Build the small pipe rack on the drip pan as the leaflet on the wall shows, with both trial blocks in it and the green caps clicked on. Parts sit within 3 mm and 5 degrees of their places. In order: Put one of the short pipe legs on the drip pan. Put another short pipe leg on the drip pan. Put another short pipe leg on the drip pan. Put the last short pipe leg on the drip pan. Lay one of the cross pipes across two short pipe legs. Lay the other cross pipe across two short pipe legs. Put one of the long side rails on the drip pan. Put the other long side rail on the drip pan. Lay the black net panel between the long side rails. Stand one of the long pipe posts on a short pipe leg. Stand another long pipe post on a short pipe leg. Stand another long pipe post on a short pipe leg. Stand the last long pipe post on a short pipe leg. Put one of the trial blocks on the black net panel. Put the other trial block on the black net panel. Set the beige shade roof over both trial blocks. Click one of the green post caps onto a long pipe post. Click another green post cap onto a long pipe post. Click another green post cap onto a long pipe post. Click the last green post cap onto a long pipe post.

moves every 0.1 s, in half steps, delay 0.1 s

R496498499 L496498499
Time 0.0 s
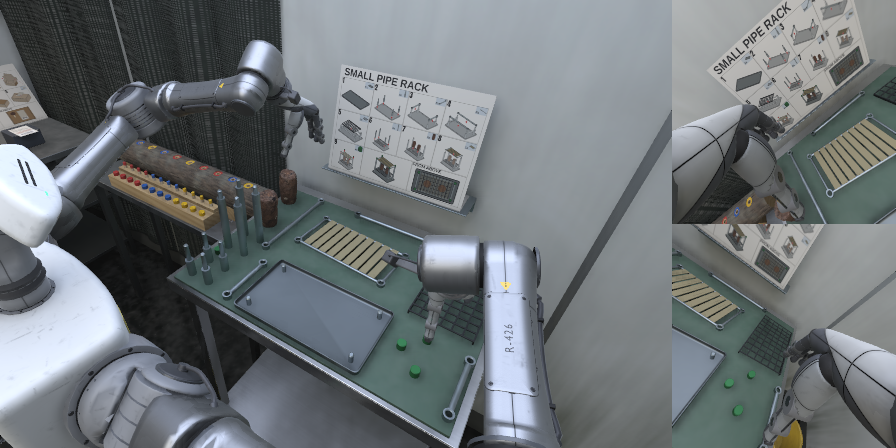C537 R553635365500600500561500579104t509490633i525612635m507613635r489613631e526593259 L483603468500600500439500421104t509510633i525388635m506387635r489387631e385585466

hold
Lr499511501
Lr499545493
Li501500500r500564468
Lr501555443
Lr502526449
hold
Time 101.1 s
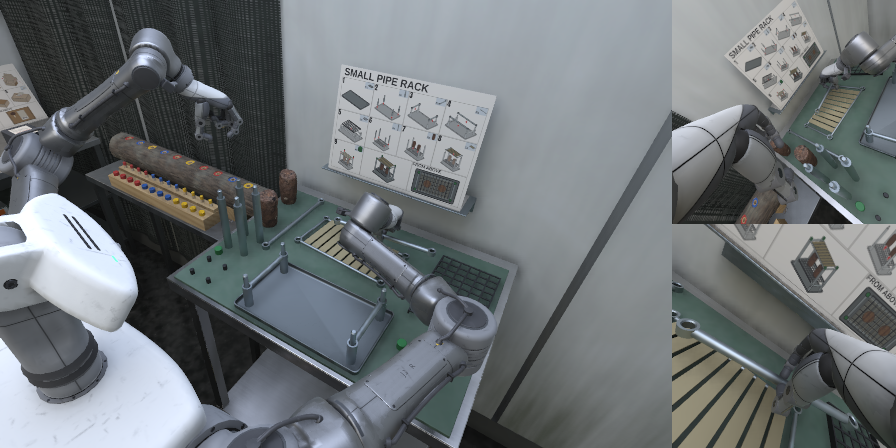C537 R541669462511598518551479583002t517537622i520560623m507549568r489546560e557631348 L431602470500600500413500450021t516475622i517423624m506453580r489456572e341602431

R435460424t501512495e517482481
R436462422t501512495e514480485
R436460422t501512496e511480488
R436460422t501512496e505486495
R435460424t501512496e502486498
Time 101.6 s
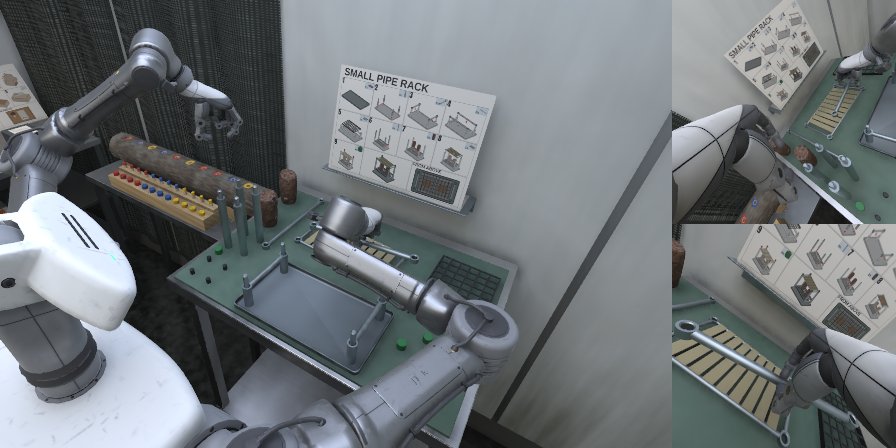C537 R522658440511598518551479583002t517537622i520560623m507549568r489546560e562627342 L431602470500600500413500450021t516475622i517423624m506453580r489456572e341602431

R435462424t501513496e499478504
R437462424t501513496
R445470434t501512495
R455478447e494472509
R471494465e497470505
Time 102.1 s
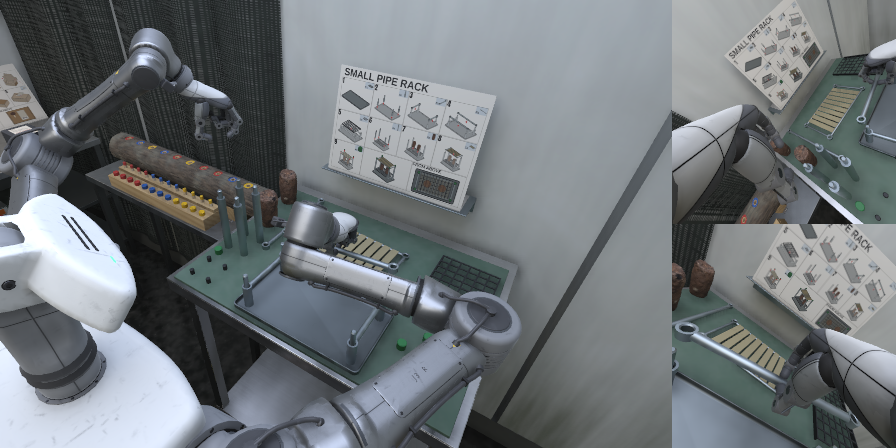C537 R507650423511598518551479583001t517537622i520560623m507549568r489546560e561623343 L431602470500600500413500450021t516475622i517423624m506453580r489456572e342602431

R488506483e500482502
R497508493e502494500
Re502498500
hold
hold
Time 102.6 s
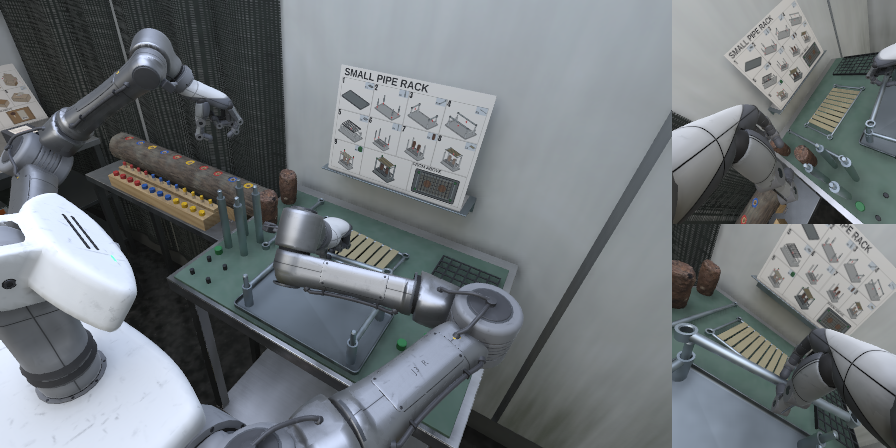C537 R503650419511598517551480584001t517537622i520560623m507549568r489546560e561618344 L431602470500600500413500450021t516475622i517423624m506453580r489456572e342602431

hold
hold
R503498497505504505500
R505498495508508510500
R505498495506508510500
R503498495505506507500
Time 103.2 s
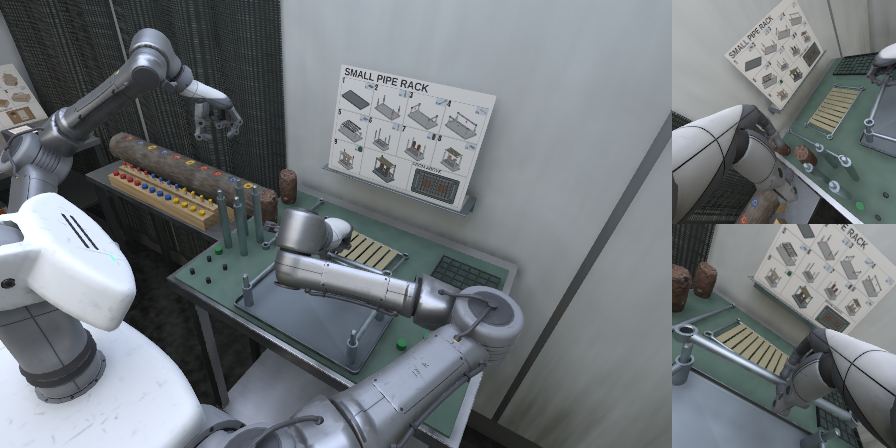C537 R503650419508598519554480582001t517537622i520560623m507549568r489546560e562620343 L431602470500600500413500450021t516475622i517423624m506453580r489456572e341602431

hold
hold
Rt501513495i501490495
hold
R501504496
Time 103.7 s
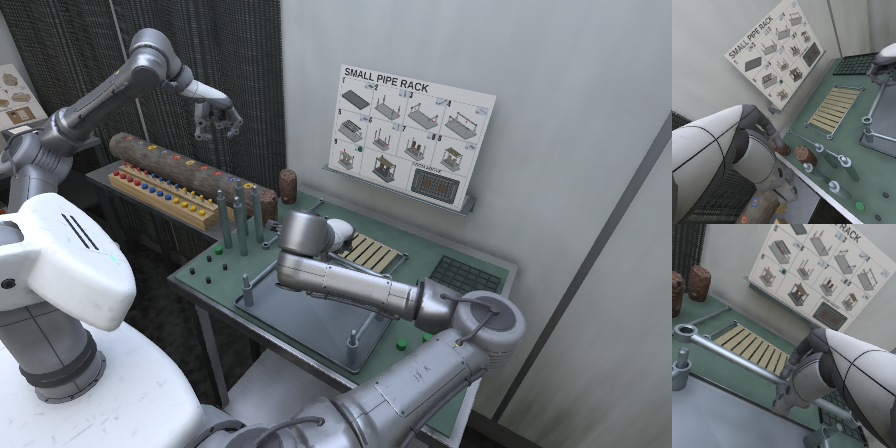C537 R504650418505598521557480580001t517537622i520560623m507549568r489546560e562621342 L431602470500600500413500450021t516475622i517423624m506453580r489456572e341602431

R499518496
R499526496500502500500
R499526496
R501528496
R500538498e501522496
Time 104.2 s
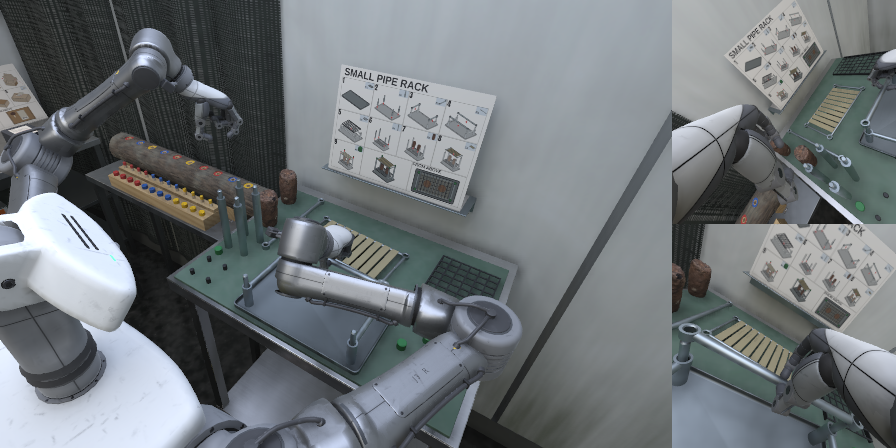C537 R503655418505598521558480579001t517537622i519560623m507549568r489546560e562625342 L431602470500600500413500450021t516475622i517423624m506453580r489456572e341602431

R501544496e498524498
R500546498t501511498i503487495e501526496
R502524500t500506499i502492497
R501512496t500506498i502491496
R499506494t499495502i498503502m499498512r500497511
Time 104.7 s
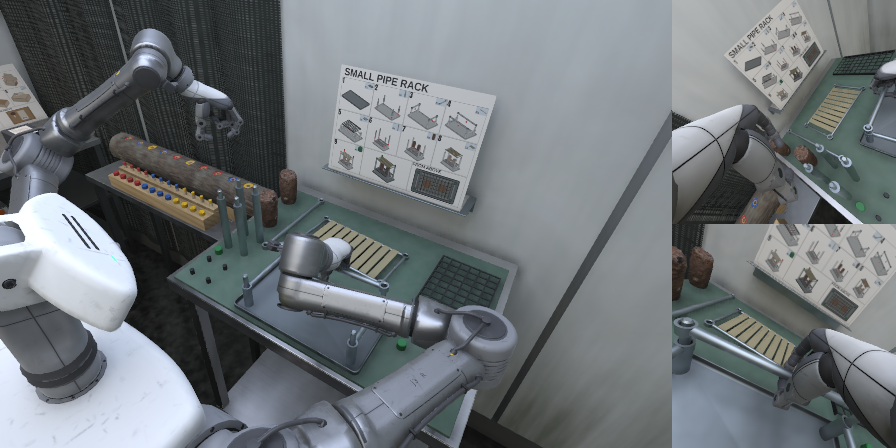C537 R503664419505598521558480579000t519544620i521555622m507549568r489546560e562629341 L431603470500600500413500450021t516475622i517423624m506453580r489456572e342602431

Rt499496502i497502502
Rt500501500i499498499m500499509r500498508
R500498498t500508497i501491495m500500499r500501499
Rt501512496i502488493r500500497
Rt501511496m500500497r500500497
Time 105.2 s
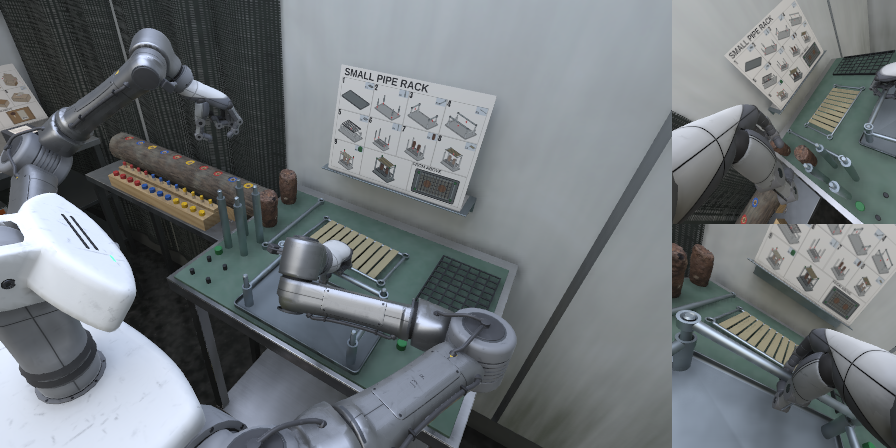C537 R503666418505598521558480579000t518542621i520556623m507547578r489543570e562630341 L431602470500600500413500450021t516475622i517423624m506453580r489456572e341602431

Rt501510496i502490495m500500497r500500497
Rt501510496m500500497
R500498498t501510496r500500498
Rt500505498i501496497m500500501r501500500
Rt499496500i499507500m500500502r500500504
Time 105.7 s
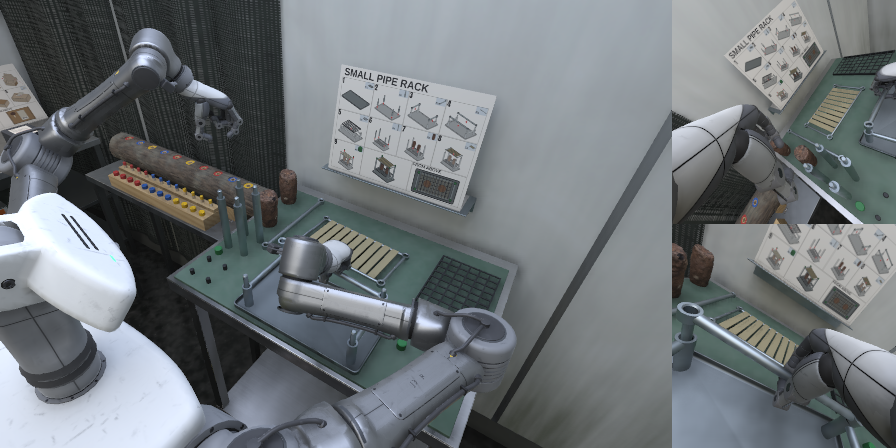C537 R503666418505598521558480579000t519543621i520554623m507547573r489544565e562630341 L431602470500600500413500450021t516475622i517423624m506453580r489456572e341602431

Rt498490501i498514501r500500506
Rt498489501i498514501m500500502
Ri498510501m500500502r500500503
Rt499496500i499504500m500500502
Rt500499500i500501500m500500502
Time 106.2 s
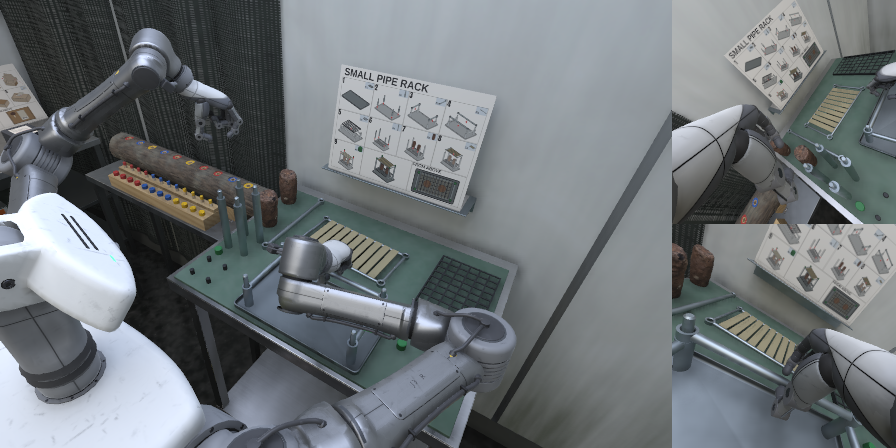C537 R503665418505598521558480579010t517533622i518570624m507547576r489544571e562630341 L431602470500600500413500450021t516475622i517423624m506453580r489456572e341602431

Rm500500502
Ri500499500m500500502
Rm500500502
Rm500500502
hold
R501496496
R501478496
R500454498
R500438498
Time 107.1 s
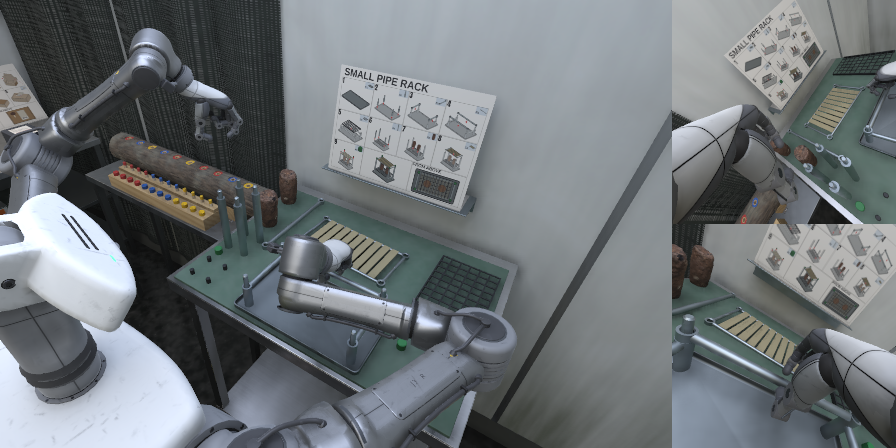C537 R503664418505598521558480579010t517532622i518569624m507547580r489544571e562629341 L431602470500600500413500450021t516475622i517423624m506453580r489456572e341602431

R501434496
R501446496e499460506
R501466496
R501484496
hold
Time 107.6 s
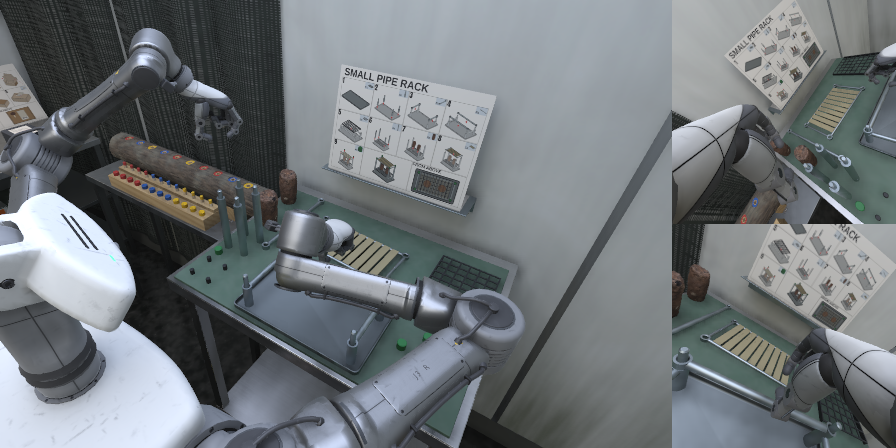C537 R503650418505598521558480579010t517532622i518569624m507547580r489544571e562620342 L431602470500600500413500450021t516475622i517423624m506453580r489456572e341602431

hold
B500501500
B502508500
B506522500
B509537500
